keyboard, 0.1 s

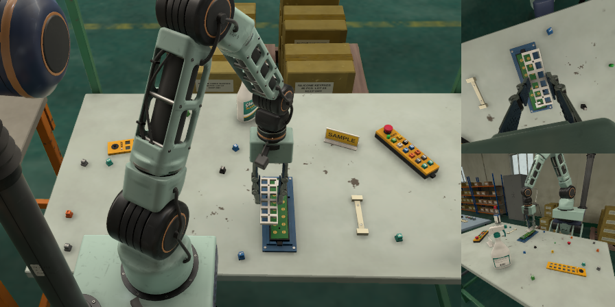R 61 993 784, -2 99 -15, -100 -1 4, 41. Base. Camera 1085, -2 73 68, 100 3 0

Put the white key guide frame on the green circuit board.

> d7 f10 s1 x5
